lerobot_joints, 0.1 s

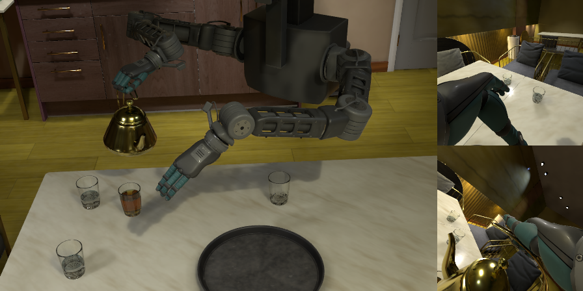R joints 111 71 -96 134 38 -81 74, 538 -281 353, 48 -19 -85, 85 -12 51, 0, tips 63 97 80, 23 57 82, 5 55 82, -12 48 77. L joints 87 27 -70 62 -97 58 -139, 741 82 309, -2 -53 -85, -100 6 -1, 96, tips 15 12 123, 21 -106 124, 4 -106 125, -13 -107 122. Torso joints 229. Camera 1611 869 1122, -68 -51 -52, -58 82 -4
{"right_j1.pos": 111.0, "right_j2.pos": 70.6, "right_j3.pos": -96.0, "right_j4.pos": 133.6, "right_j5.pos": 37.8, "right_j6.pos": -80.5, "right_j7.pos": 73.9, "right_grip.pos": 0, "right_thumb_x.pos": 63.2, "right_thumb_y.pos": 96.7, "right_thumb_z.pos": 79.9, "right_index_x.pos": 22.5, "right_index_y.pos": 57.2, "right_index_z.pos": 82.2, "right_middle_x.pos": 4.6, "right_middle_y.pos": 55.4, "right_middle_z.pos": 81.8, "right_ring_x.pos": -11.6, "right_ring_y.pos": 47.7, "right_ring_z.pos": 77.0, "left_j1.pos": 87.4, "left_j2.pos": 26.6, "left_j3.pos": -70.2, "left_j4.pos": 62.4, "left_j5.pos": -97.5, "left_j6.pos": 57.8, "left_j7.pos": -139.1, "left_grip.pos": 100, "left_thumb_x.pos": 14.8, "left_thumb_y.pos": 11.8, "left_thumb_z.pos": 123.1, "left_index_x.pos": 21.5, "left_index_y.pos": -105.7, "left_index_z.pos": 124.2, "left_middle_x.pos": 3.6, "left_middle_y.pos": -106.4, "left_middle_z.pos": 125.3, "left_ring_x.pos": -12.8, "left_ring_y.pos": -106.8, "left_ring_z.pos": 121.7, "t1.pos": 229.1}

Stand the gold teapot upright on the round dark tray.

{"right_j1.pos": 112.4, "right_j2.pos": 68.3, "right_j3.pos": -93.6, "right_j4.pos": 132.1, "right_j5.pos": 41.4, "right_j6.pos": -80.5, "right_j7.pos": 72.5, "right_grip.pos": 0, "right_thumb_x.pos": 63.3, "right_thumb_y.pos": 95.6, "right_thumb_z.pos": 79.9, "right_index_x.pos": 22.6, "right_index_y.pos": 58.2, "right_index_z.pos": 81.8, "right_middle_x.pos": 4.7, "right_middle_y.pos": 56.0, "right_middle_z.pos": 81.5, "right_ring_x.pos": -11.7, "right_ring_y.pos": 48.8, "right_ring_z.pos": 76.6, "left_j1.pos": 90.5, "left_j2.pos": 25.3, "left_j3.pos": -69.6, "left_j4.pos": 53.5, "left_j5.pos": -95.5, "left_j6.pos": 61.8, "left_j7.pos": -148.2, "left_grip.pos": 100, "left_thumb_x.pos": 14.8, "left_thumb_y.pos": 11.8, "left_thumb_z.pos": 123.5, "left_index_x.pos": 21.4, "left_index_y.pos": -105.9, "left_index_z.pos": 124.5, "left_middle_x.pos": 3.7, "left_middle_y.pos": -106.6, "left_middle_z.pos": 125.3, "left_ring_x.pos": -12.7, "left_ring_y.pos": -107.3, "left_ring_z.pos": 121.7, "t1.pos": 229.5}
